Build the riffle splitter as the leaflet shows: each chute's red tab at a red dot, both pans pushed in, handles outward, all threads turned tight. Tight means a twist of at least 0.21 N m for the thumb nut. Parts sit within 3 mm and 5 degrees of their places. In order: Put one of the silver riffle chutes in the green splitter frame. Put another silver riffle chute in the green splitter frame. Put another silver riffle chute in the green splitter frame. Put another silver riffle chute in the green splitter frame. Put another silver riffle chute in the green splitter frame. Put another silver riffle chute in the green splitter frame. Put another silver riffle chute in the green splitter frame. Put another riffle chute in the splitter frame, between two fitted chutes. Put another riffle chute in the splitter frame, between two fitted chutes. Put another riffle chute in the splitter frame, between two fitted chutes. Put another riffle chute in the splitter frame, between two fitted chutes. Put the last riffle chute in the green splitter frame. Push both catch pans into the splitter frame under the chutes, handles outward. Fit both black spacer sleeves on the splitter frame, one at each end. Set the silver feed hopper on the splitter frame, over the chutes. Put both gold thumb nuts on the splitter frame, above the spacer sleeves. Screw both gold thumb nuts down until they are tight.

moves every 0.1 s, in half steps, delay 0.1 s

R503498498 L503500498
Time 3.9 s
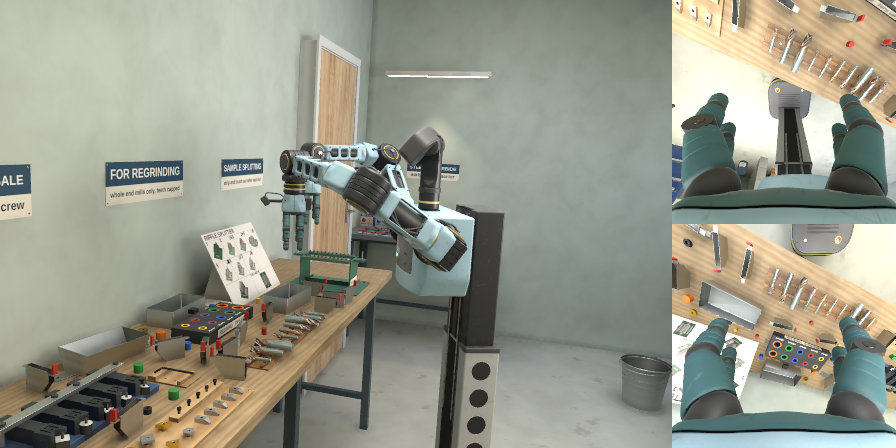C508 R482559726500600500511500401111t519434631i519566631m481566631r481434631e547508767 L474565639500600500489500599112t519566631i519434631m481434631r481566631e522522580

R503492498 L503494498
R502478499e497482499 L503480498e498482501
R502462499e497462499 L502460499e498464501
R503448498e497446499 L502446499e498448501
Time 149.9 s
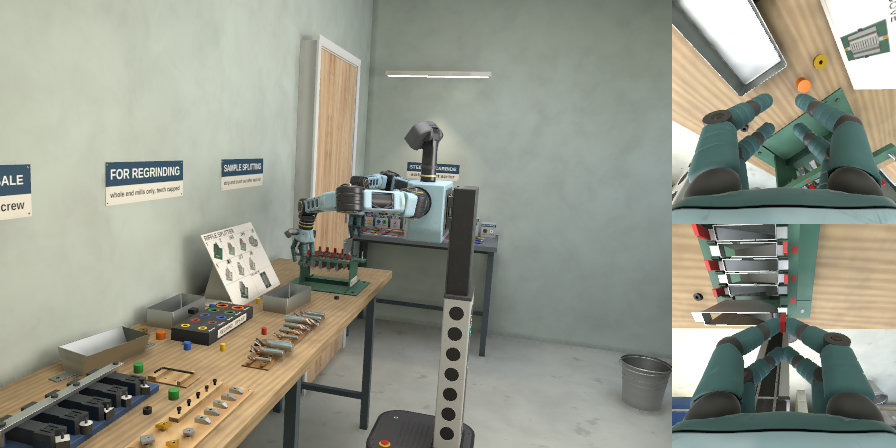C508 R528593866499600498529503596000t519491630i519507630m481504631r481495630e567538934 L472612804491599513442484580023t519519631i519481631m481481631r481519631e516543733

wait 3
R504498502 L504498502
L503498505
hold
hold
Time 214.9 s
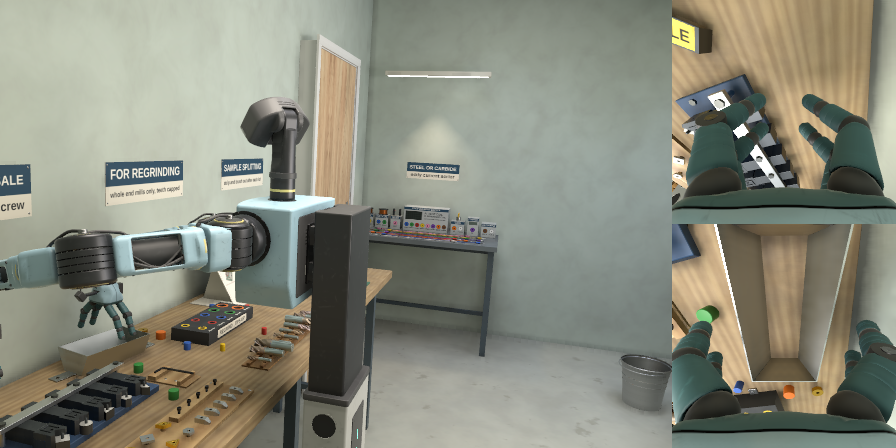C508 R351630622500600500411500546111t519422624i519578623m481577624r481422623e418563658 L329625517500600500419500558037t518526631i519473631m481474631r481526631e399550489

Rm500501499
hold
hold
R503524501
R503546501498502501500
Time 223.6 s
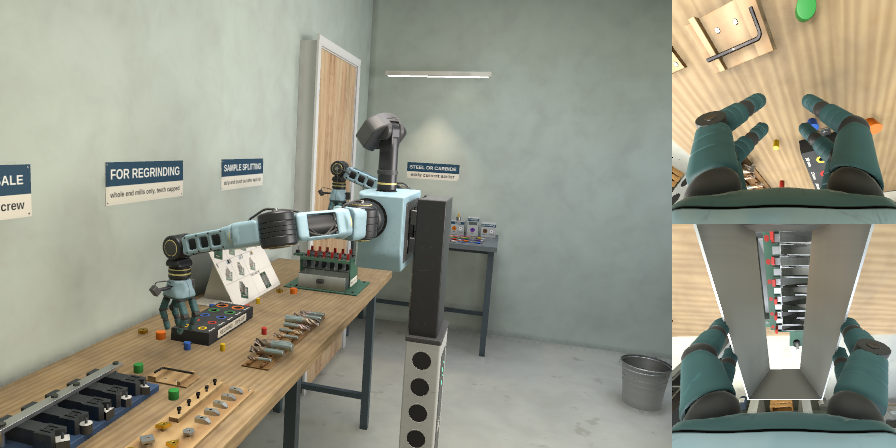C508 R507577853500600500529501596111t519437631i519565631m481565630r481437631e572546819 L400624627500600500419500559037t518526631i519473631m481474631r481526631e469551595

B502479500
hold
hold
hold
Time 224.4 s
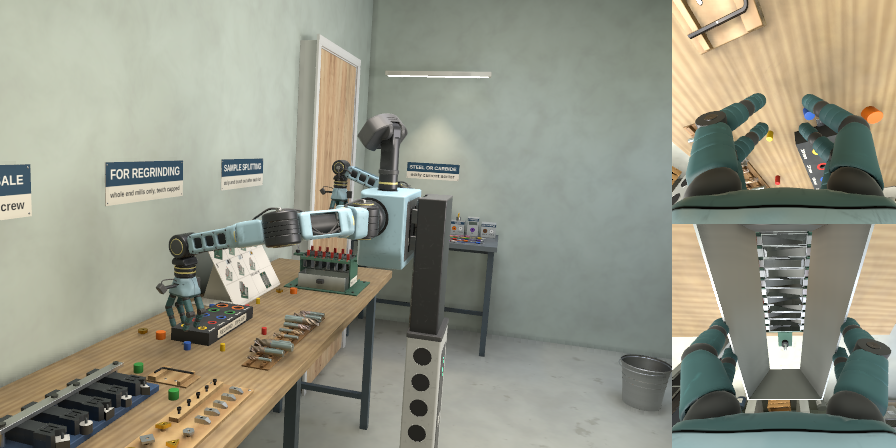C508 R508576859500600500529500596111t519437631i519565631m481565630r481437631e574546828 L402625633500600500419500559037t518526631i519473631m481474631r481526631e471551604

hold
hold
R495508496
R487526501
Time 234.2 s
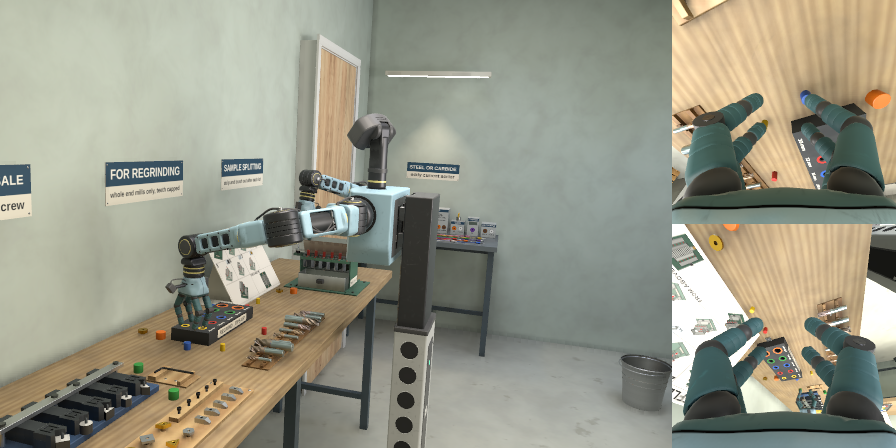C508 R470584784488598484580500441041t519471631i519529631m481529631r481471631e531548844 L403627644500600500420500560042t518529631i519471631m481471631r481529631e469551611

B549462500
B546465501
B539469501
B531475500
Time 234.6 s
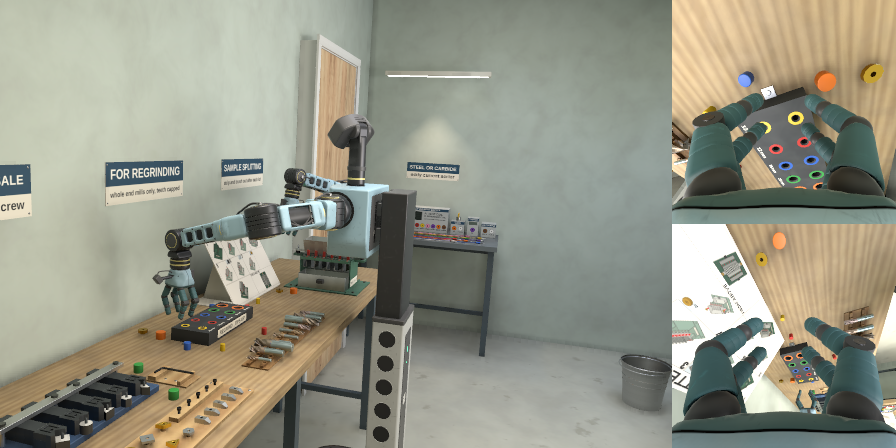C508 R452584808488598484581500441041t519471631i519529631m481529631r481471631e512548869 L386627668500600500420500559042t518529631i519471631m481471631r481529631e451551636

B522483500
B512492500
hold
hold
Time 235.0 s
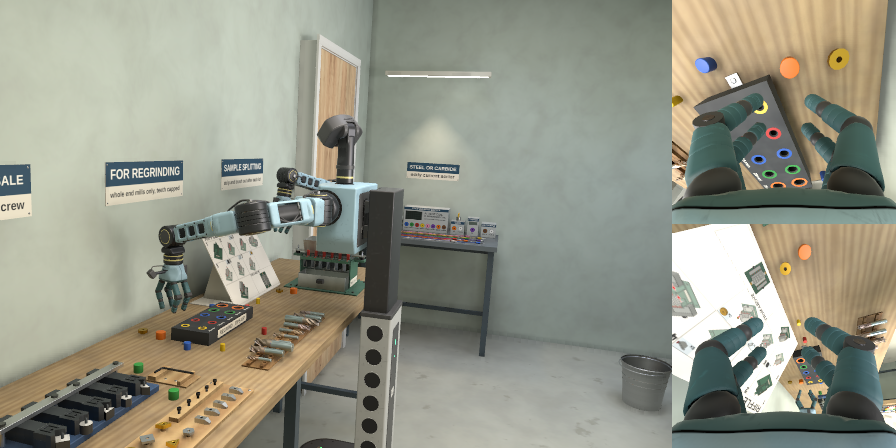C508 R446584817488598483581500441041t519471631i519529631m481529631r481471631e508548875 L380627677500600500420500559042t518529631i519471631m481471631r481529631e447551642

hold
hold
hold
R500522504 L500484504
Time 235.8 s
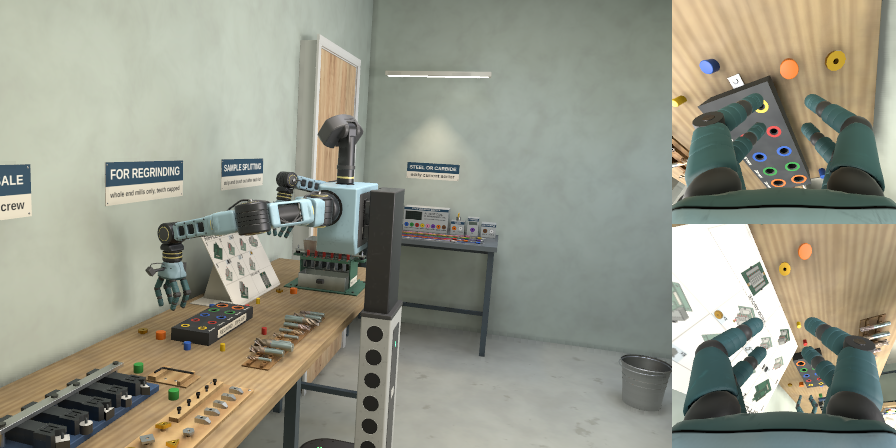C508 R447590816488598484581500441041t519471631i519529631m481529631r481471631e509550875 L379624676500600500420500559042t518529631i519471631m481471631r481529631e446550643

R502632503 L414552535
R502632503 L417562533
R505630501 L427566526
R507630500 L453558518
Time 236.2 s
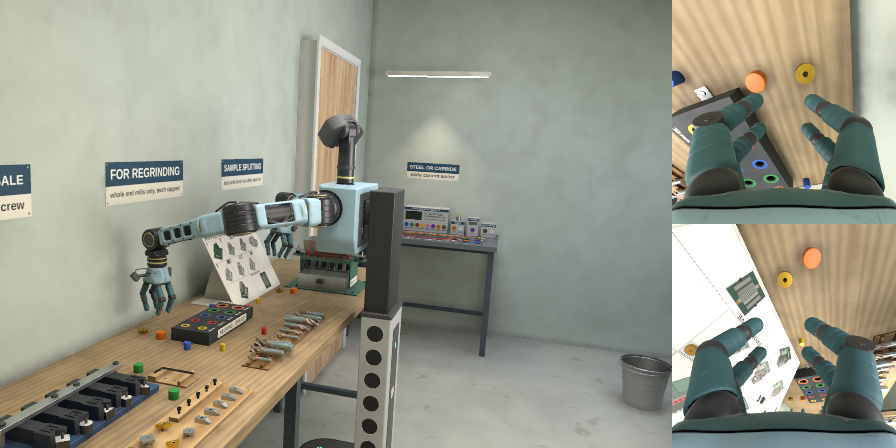C508 R446612816489598484581500441042t519471631i519529631m481529631r481471631e511557875 L366632681501600500420501559042t518529631i519471631m481471631r481529631e434554656

R507628500e493536492 L477546509
R505608501 L493528504
R504582502
R503548501
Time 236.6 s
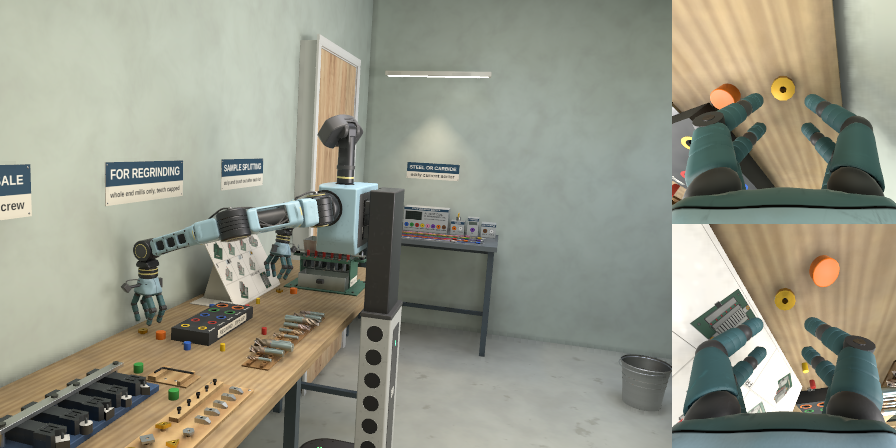C508 R447634816489598484581500441042t519471631i519529631m481529631r481471631e510564874 L359640683500600500420500559042t518529631i519471631m481471631r481529631e429559665

hold
hold
hold
hold
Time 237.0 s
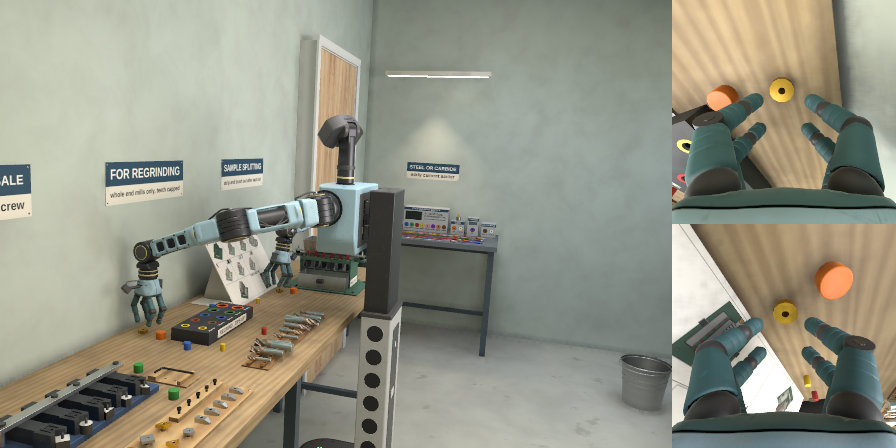C508 R447640816488598484581500441042t519471631i519529631m481529631r481471631e510566874 L359641683500600500420500559042t518529631i519471631m481471631r481529631e429560665

hold
R503522498 L505522497
R503540498 L506542494
R505540497 L506540494
hold
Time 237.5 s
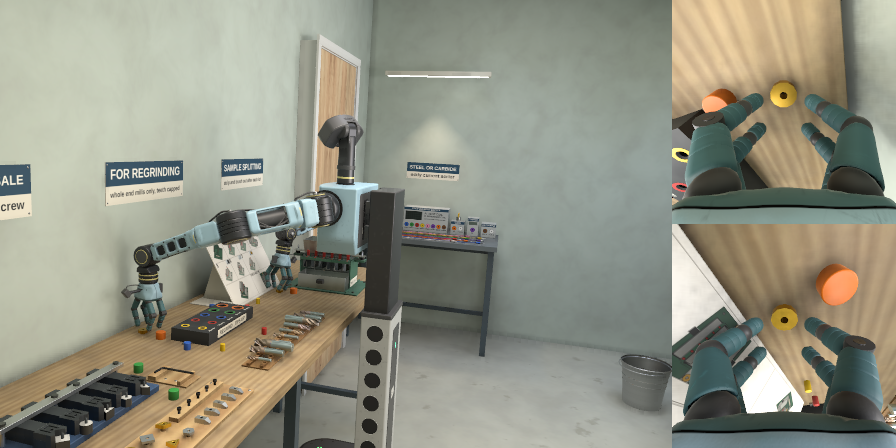C508 R447645816488598484581500441042t519471631i519529631m481529631r481471631e509568873 L360646683500600500420500559042t518529631i519471631m481471631r481529631e429562667

R502506499500502500500
hold
hold
hold
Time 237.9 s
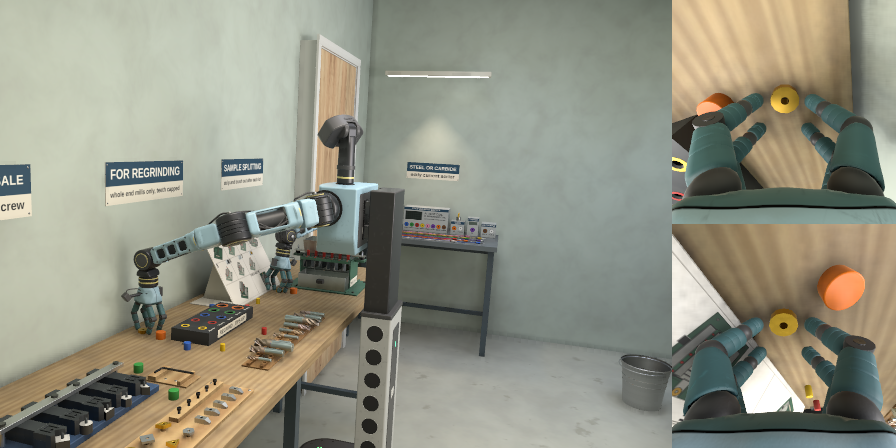C508 R447646816488598484580500440042t519471631i519529631m481529631r481471631e509568873 L360647683500600500420500559042t518529631i519471631m481471631r481529631e429563667

Rt500511500i500489500m500489500r500511500 L503500501t500489500i500511500m500511500r500489500
R503502501t500504499i500495499m500495499r500505499 Lt500497499i500506499m500504499r500495499
Rt500504500i500496500m500497500r500504500 L503500501t500496500i500504500m500503500r500496500
Rt500505500i500495500m500495500r500505500 Lt500495500i500505500m500504500r500495500
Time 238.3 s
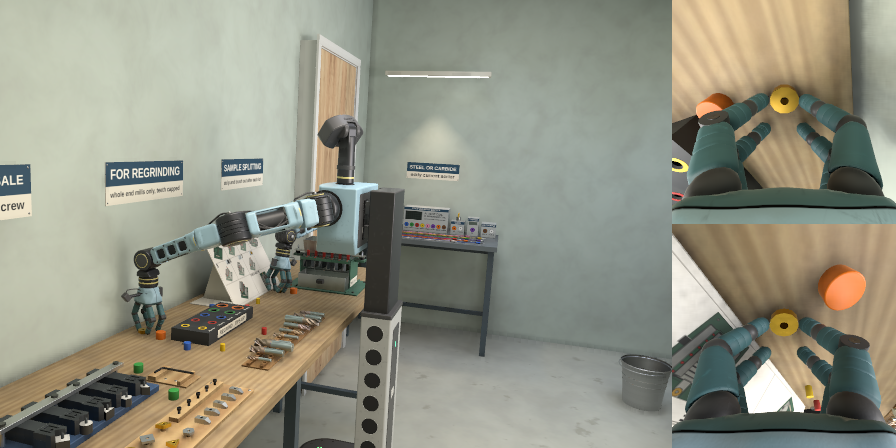C508 R447646816488598484580500440030t519477631i519523631m481523631r481477631e509568873 L360647683500600500420500559031t518524631i519477631m481477631r481523631e429563667

Rt500504500m500496500 Lt500496500i500505500r500496500
Rt500504500m500496500 Lt500498500r500496500
Rt500503499i500495498m500497499r500504498 Lt500497499r500498499
Rt500507497i500489496m500492497r500509496 Lt500493498i500510497m500507498r500492498
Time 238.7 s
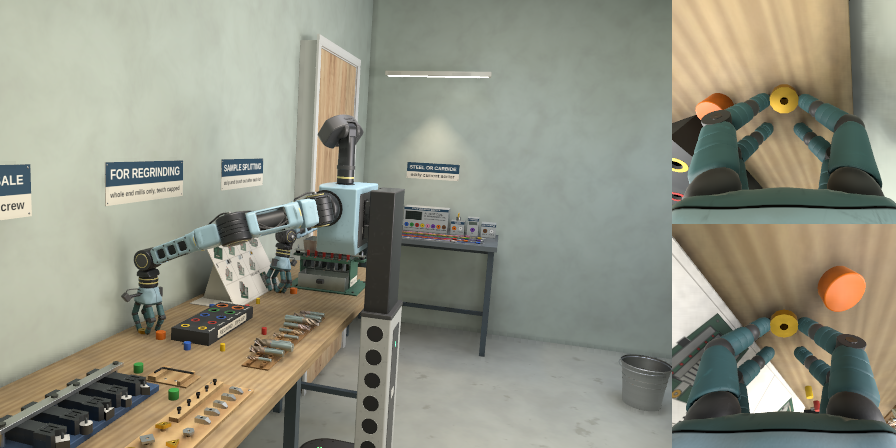C508 R448646816488598484580500440025t519480631i519521632m481519631r481481631e509568873 L360647683500600500420500559027t518522631i519478632m481480631r481519631e429563667

Rt500511496i500483493m500486495r500514494 Lt500489496i500516494m500513495r500487495
R502498499i500484494 Lt500488496i500518493m500513495r500486495
R502494499t500511497i500483494m500491497r500508497 L502494499t500488496i500519493m500510496
R502490499m500496499r500504499 L502488499t500490497i500516494m500502499r500497499
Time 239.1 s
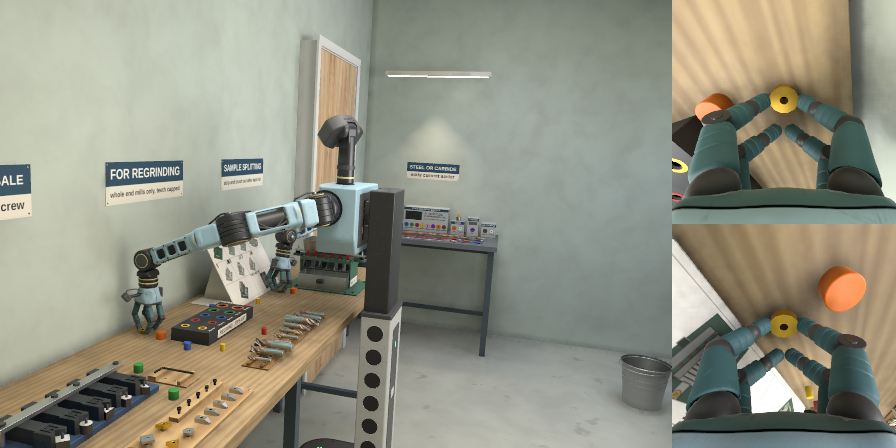C508 R447646816488598484580500440022t519481631i519520631m481508627r481493626e509568873 L359647683500600500420500559024t518520631i519480631m481492627r481507627e429563667

Rm500498500r500502500 L503470501t500493499i500511497m500495502r500505502
Rt500509497i500485495m500499500r500501500 L504448502t500495499i500509498m500494503r500506503
Rt500508498i500487496m500501501r500499501 L510416508500502500500
Rt500507498i500489497m500503501r500497501 L522394517499504498500t500494498i500510497
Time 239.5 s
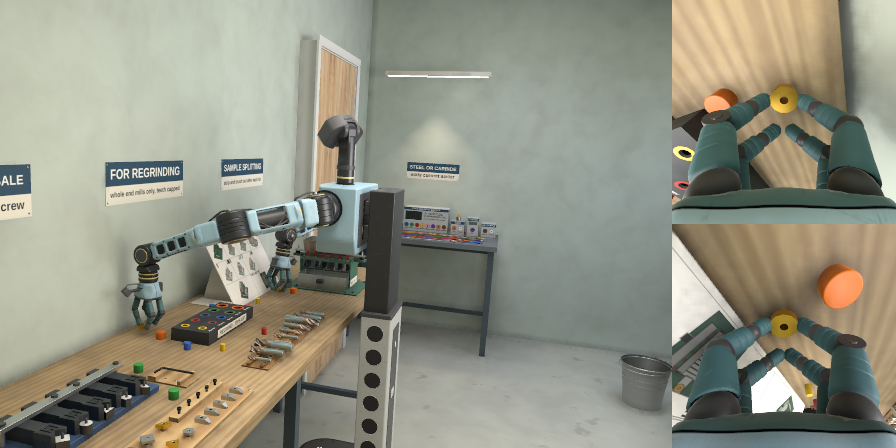C508 R447645816488598484580500440022t519481631i519520631m481508627r481493627e509568873 L360640683500600500420500560025t518520631i519479632m481488629r481511629e430559664

Rt500506498i500490497m500504501r500496501 L546402543499510498500t500493498i500511497m500500499r500500499e520444458
Rt500505498i500492497m500505501r500496501 L571424565500514500500i500512496m500502499r500498499e523456456
Rt500505499i500492498r500496502 L588446583500518500500t500492498i500513496r500497499e522466462
Rt500506498i500490497m500501500r500500501 L596460592499518498500t500491498i500515495m500504499r500496499
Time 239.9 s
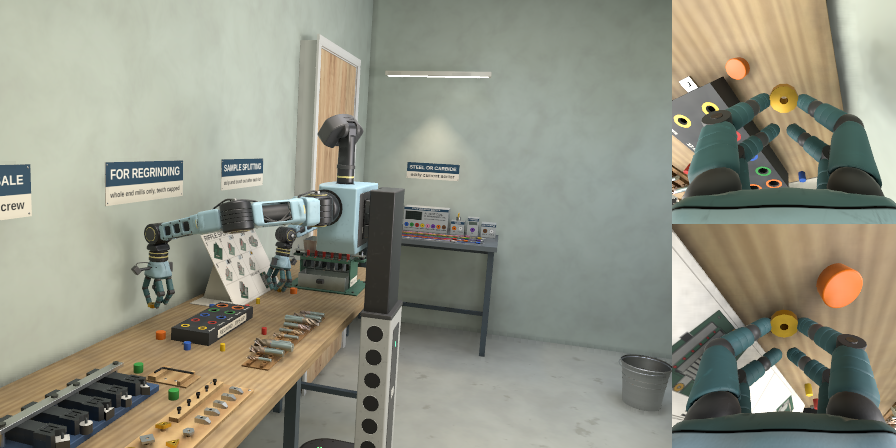C508 R447645816488598484580500440023t519481631i519520631m481512628r481490628e509567873 L367626690499600500423500564025t518520631i519479632m481488628r481511628e433552658

Rt500509497i500485495m500495498r500505498 L598464596501520497500t500490497i500516494m500504498r500496498
Rt500510497i500484495m500493498r500507497 L598466596501520497500i500515495m500503499r500498499
Rt500510497 L598466596502520499500t500492497i500513495m500499500r500501500
Rm500498499r500502499 L600466595501520497500t500494498i500511496m500497501r500503501
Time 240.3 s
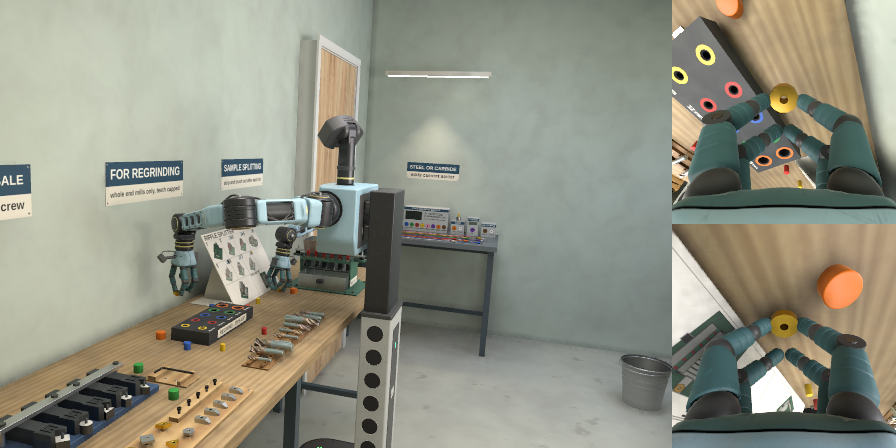C508 R447645816488598484580500440022t519481631i519520631m481508627r481493627e509568873 L385620709499600499432500573024t518519631i519479631m481491627r481507627e436548653

Rt500508498i500486496m500501501r500499501 L600466595501520497500i500510497m500496502r500504502
Rt500507498i500488496m500502501r500498501 L598466596501520497500t500493498i500512496m500498501r500502501
Ri500489496m500503501r500497501 L598466596502520499500t500491497i500515495m500502499r500498499
Rt500506498i500491497m500504501r500496501 L598466596502520499500i500516495m500504499r500497499e473482544
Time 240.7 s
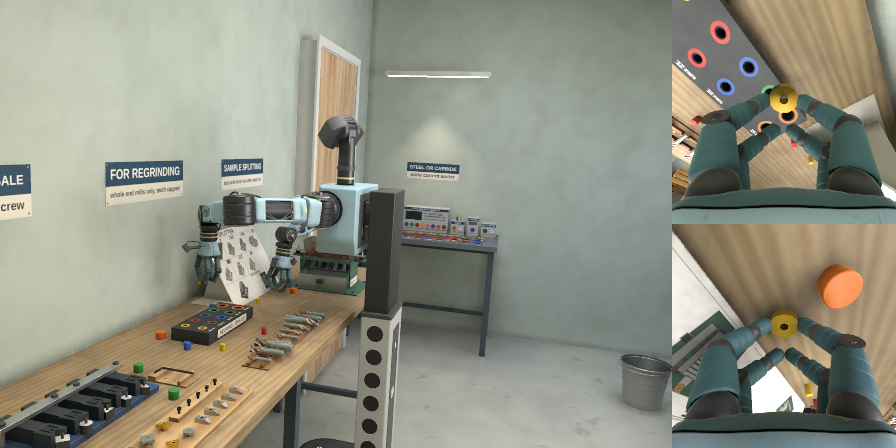C508 R447645816488598484580500440023t519481631i519520631m481509628r481492627e509568873 L399615723499600499440500580025t518520631i519479631m481488628r481510628e435547655

Rt500505499i500492498m500504501r500496502 L598466596502520499500m500503499
R502496499 L598466596501520497500
R503480501t500507498i500489497m500499500r500501500 L600466595501520497500
R502458499 L600466595501520497500t501492498i500514496m500499500r500501500
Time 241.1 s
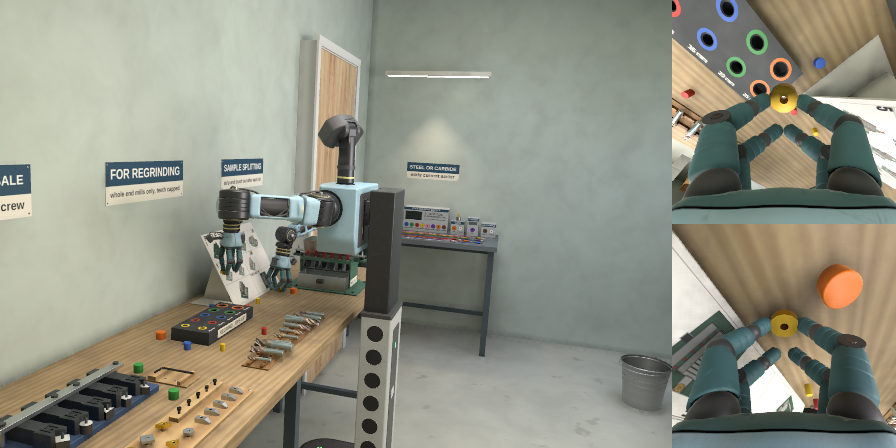C508 R447645816488598484580500440023t519481631i519521631m481512629r481489629e509568873 L415609739499600499450500586024t518520631i519479631m481491627r481507627e430544663

R499426498500502500500t500506498m500499500r500501499 L600466595502520499500t501493498i500513496m500498501
R495400496500506500500i500490497m500501500r500499500 L600466595502520499500i500512496r500502501
R484386489500518500500t500505499i500491498m500502501r500498501 L597466594502520499500t500493498m500498501r500502501e478478605
R470384481500534500500i500492498m500503501r500498501 L597466594502520499500e485478613
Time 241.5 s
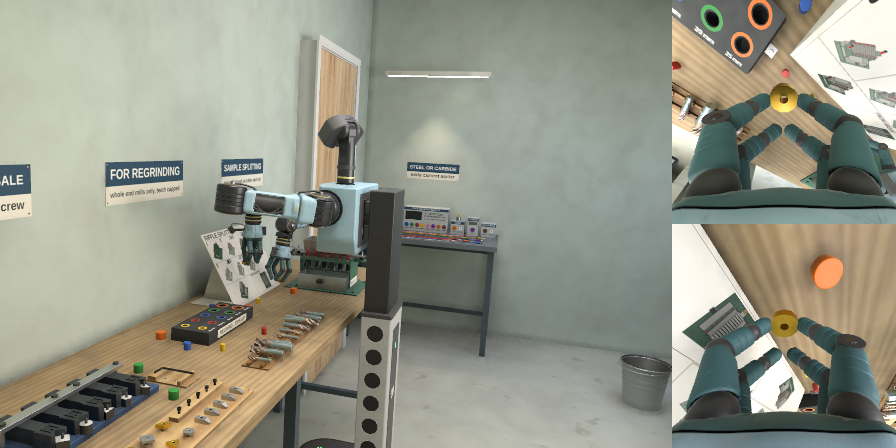C508 R447632816488598484579500438023t519481631i519520631m481512629r481489628e510564874 L432603755499600499460500592024t519520631i519479631m481490628r481508628e424541678

R455388471500548500500m500502501 L597468594502520499500e494478620
R446390467500556500500 L597468594501520497500e502480622
R441394463500560500500t500504499i500493498m500502500r500498500 L597466594501520497500
R443394462500562500500t500503499i500494498m500502500r500497500e417470470 L600466595502520499500
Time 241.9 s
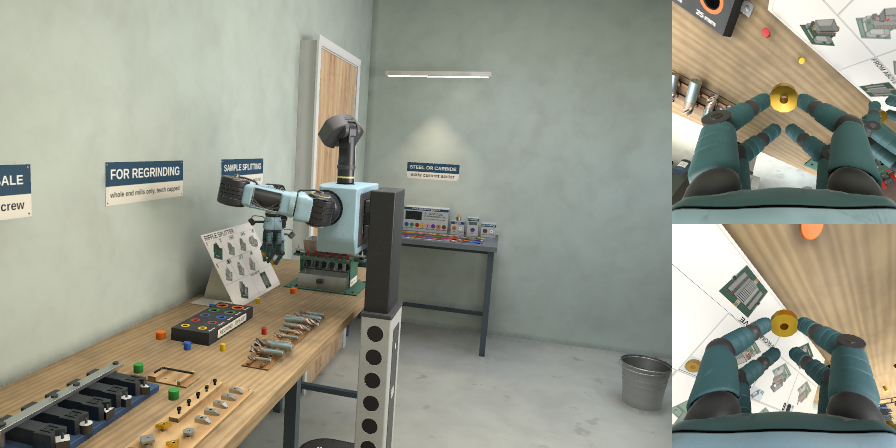C508 R438611811483598489555500416023t519481631i519521631m481514630r481488629e500559872 L450597774500600499473501596024t519520631i519479631m481489628r481509628e423536703

R443394462500562500500m500503500e417464465 L601466594502520499500
R444396463500560500500t500504499i500493498m500501500r500499500 L598468591502520499500
R453414467500550500500t500507498i500489497m500496499r500504499 L582472577502516499500
R464434475498538501500t500510497i500485495m500491497r500508497 L565478559502514499500
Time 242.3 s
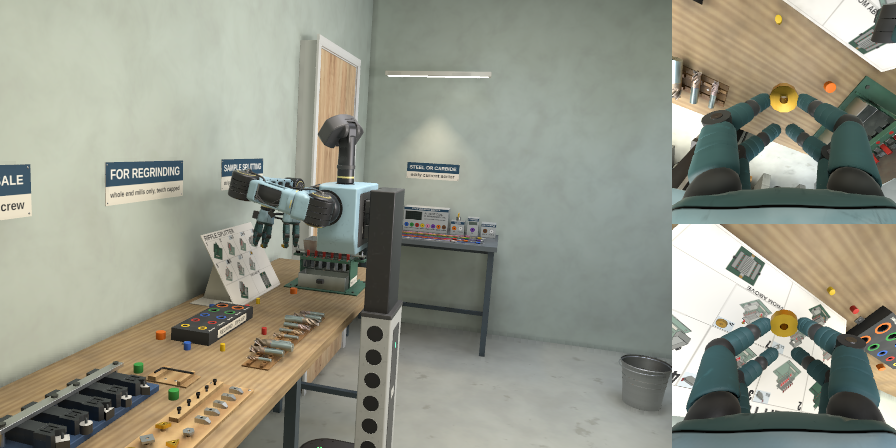C508 R429595806481598495526500403024t519480631i519520631m481516630r481486629e489555867 L464592788500600498483501598024t519520631i519479631m481489628r481510628e427534719

R481462483498522501500r500508497 L541486534
Rt500509497i500486495m500496498r500504498
Rt500507498i500489496m500501501r500499501
R501498497t500505498i500491497m500505502r500495502
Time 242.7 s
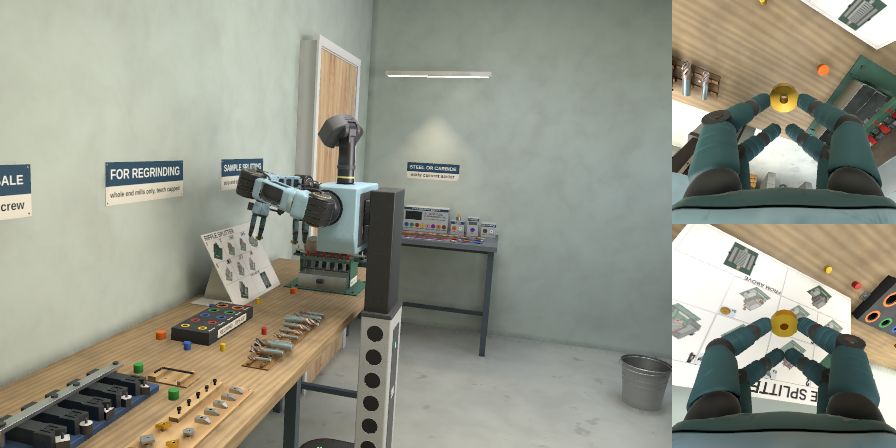C508 R425589804481598497513499401022t519481631i519520631m481508627r481493627e483551863 L470590794500600499487501599024t519520631i519479631m481489628r481510628e432533728

Rt500504499i500493498m500506503r500494503 L501498497502500499500
Rt500503499i500494498m500506502r500494502
Rt500504499i500493498m500503501r500497501
Ri500492498m500501500r500499500
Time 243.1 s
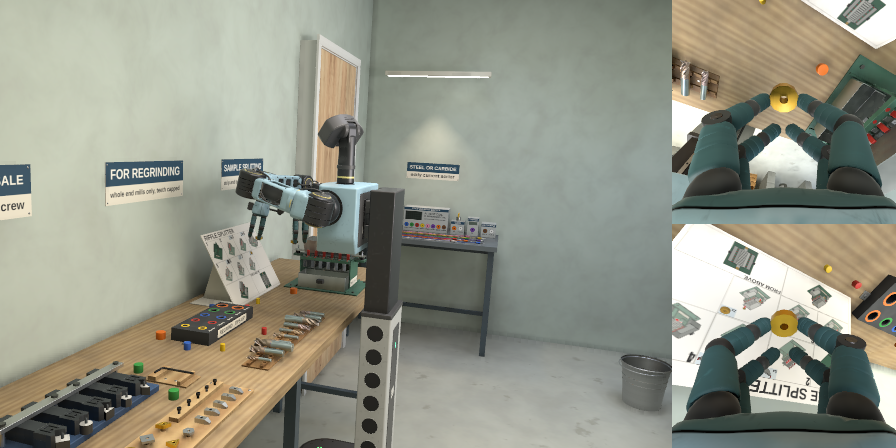C508 R425589804480598496513499401024t519480631i519521631m481514630r481487629e483551863 L470590794500600499487501599024t519520631i519479631m481489628r481510628e432533728

R501498495t500506498i500490497m500497499r500503499 L501500495
Rt500507498i500488496m500496498r500504498
Rm500496498r500504499
Li501513496
Rm500499500 Li501513496
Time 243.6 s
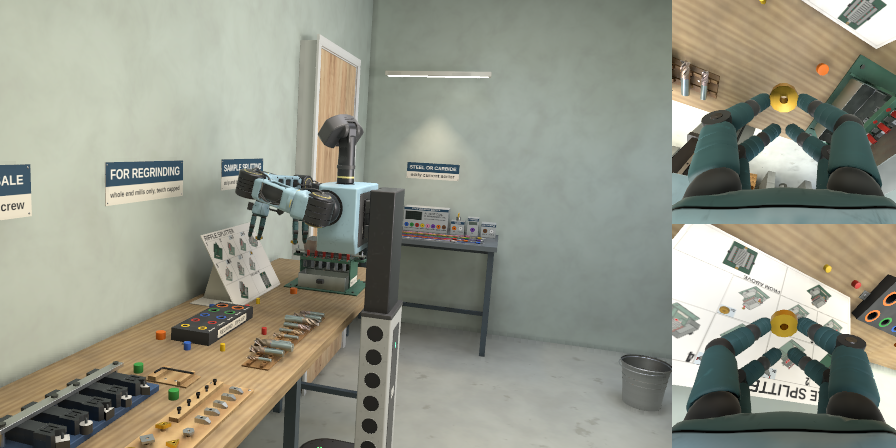C508 R425589803480598496513499401023t519481631i519520631m481511628r481490628e483551863 L470590793500600500487500599024t519520631i519479631m481489628r481510628e432533728

Li501513496
Ri500489497m500501501r500499500 Li501513496
Rt500506498i500490497 Li501512496 B498498500
Ri500491498m500502501r500498501 Li502512496 B494492500
Rt500505499r500498501 Li502512496 B489484500
Ri500492498r500498501 Li502513496 B483474500
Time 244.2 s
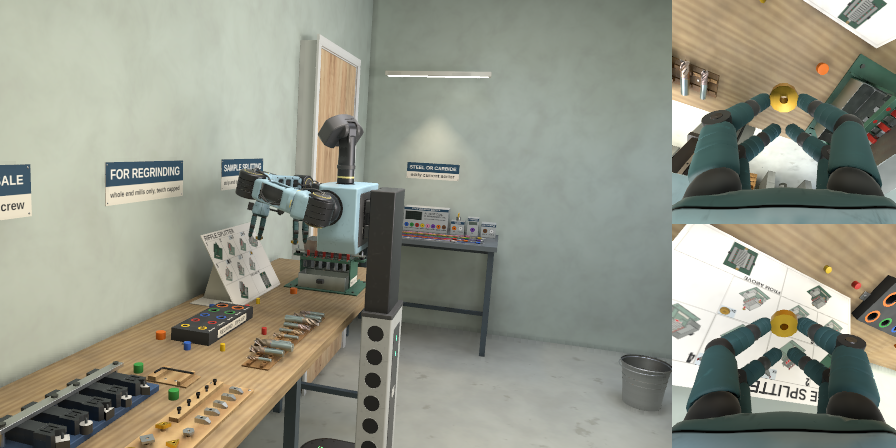C508 R426589804481598497513499401023t519481631i519521631m481512629r481489629e486551866 L472590794501600500487500599024t519520631i519479631m481489628r481510628e435533730

Rm500502500 Li502513496 B477466500
Rt500504499r500498501 Li502513496 B473459500
Ri500494498m500503501r500497501 Li502513496 B469453500
Rt500503499 Li502513496 B466448500
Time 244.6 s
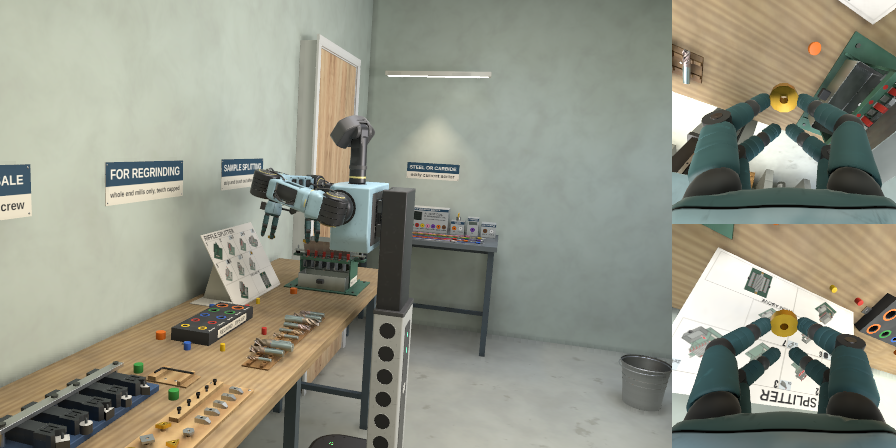C508 R439589814480598497513499401023t519480631i519520631m481513629r481488629e497551875 L484590804500600500487500599024t519520631i519479631m481489628r481510628e446533739

Li502513496 B464445500
Rt500504499i500493498 Li502513496 B463444500
Rt500506498i500491497m500498499r500502499 L502498499i502513496 B462444500
Ri500490497m500497499r500503499 Li502513496 B463445500
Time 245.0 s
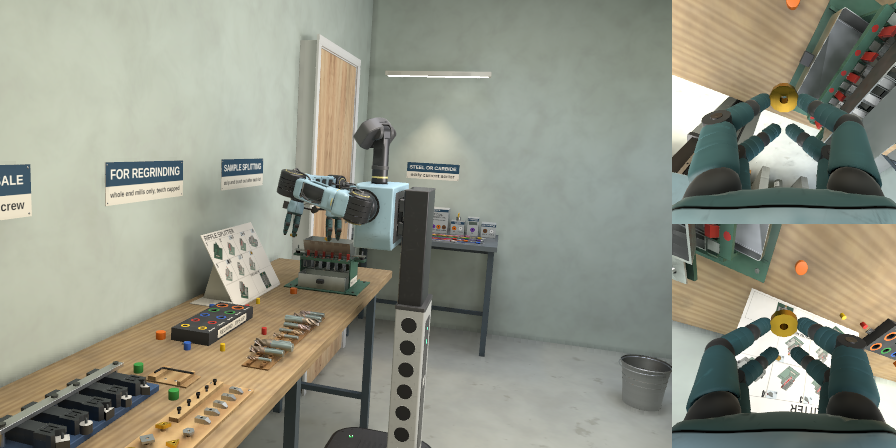C508 R460589833480598496513499401024t519480631i519520631m481515630r481486630e518551892 L506590823500600500487501599024t519520631i519479631m481489628r481510628e467533757

Li502513496 B465447500
Rt500507498i500489497m500497499r500504499 Li502513496 B468451500
Li502513496 B471457500
Rr500501499 Li502513496 B475463500
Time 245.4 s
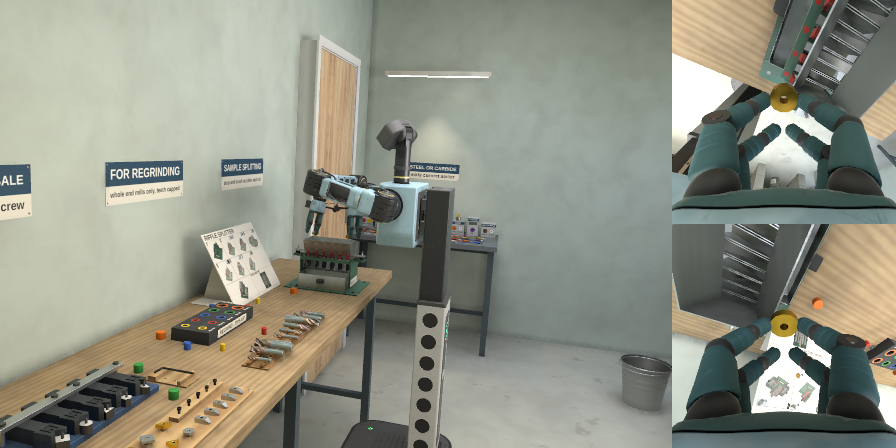C508 R482589850480598496513499401023t519481631i519520631m481513629r481489629e539551910 L527590840500600499487501599024t519520631i519479631m481489628r481510628e488533774

Rt500506499i500490497m500501500r500499500 Li502513496 B480471500
Rt500505499i500492498r500498501 Li503513496 B486479500
Rm500502501r500497501 Li503513496 B492488500
R497500495502500499500t500504499i500494498m500503501r500496501 Li503513496
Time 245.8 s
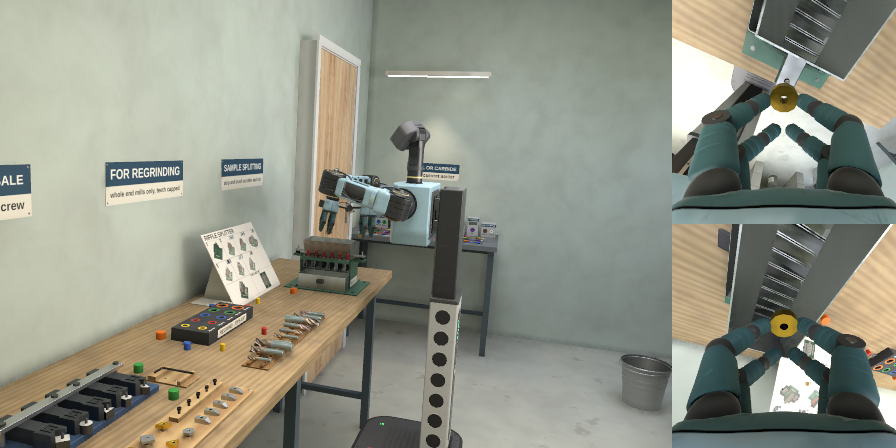C508 R494589860480598496513499401023t519480631i519520631m481512629r481489629e551551920 L539590851500600499487501599024t519520631i519479631m481489628r481510628e500533784

R497500495t500503499m500504501 Li503513496
Ri500495498r500497501 Li503513496
Rt500504499i500493498m500501500r500499500 Li503513496
Rt500506498i500490497m500497499r500503499 Li503513496
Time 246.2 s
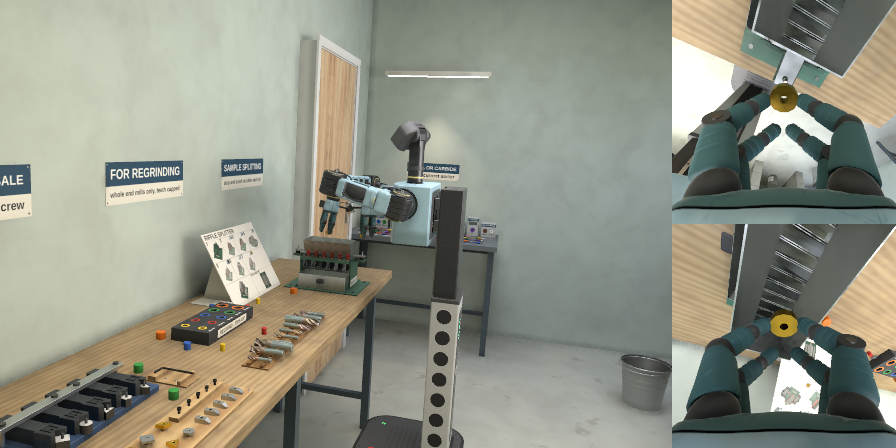C508 R494589860481598497513500401024t519480631i519520631m481515630r481486630e552551920 L539590851501600500487500599024t519520631i519479631m481489628r481510628e501533785

Rt500509498i500487496m500493498r500507498 Li503513496
Rt500509497r500507498 Li503513496
Rr500504499 Li503513496
Rt500506498i500490497m500501500r500499500 Li503513496
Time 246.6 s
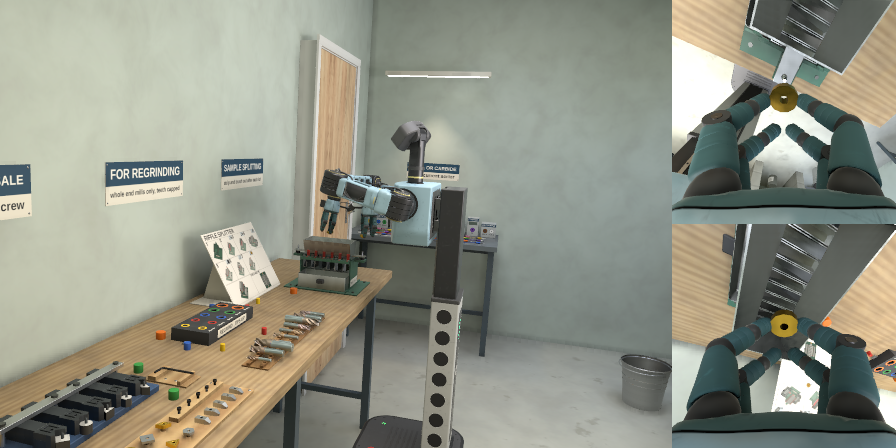C508 R495589861480598497513499401023t519481631i519520631m481511628r481490628e552551921 L540590851500600499487501599024t519520631i519479631m481489628r481510628e501533785

Rt500504499i500492498m500504501r500496501 Li503513496
Rt500503499i500493498m500506502r500495502 Li503513496
Ri500494499r500495502 Li503513496
R501498497i500493498r500497501 Li503513496
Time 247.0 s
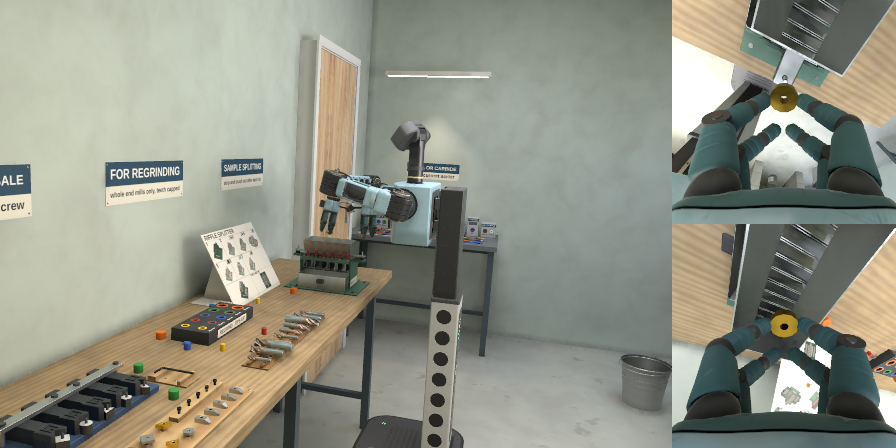C508 R494589861481598497513500401023t519481631i519520631m481513629r481489629e552551921 L540590851500600500487501599024t519520631i519479631m481489628r481510628e501533785

R487498501t500505499i500491498m500499500r500501500 L502518496i503513496
R467498508t500506498i500490497m500498499r500502499 L503540498i504513496
R436498517m500497499r500503499 L506554499i504513496
R407498527501500502500i500491497m500499499r500501499 L504554500i504513496
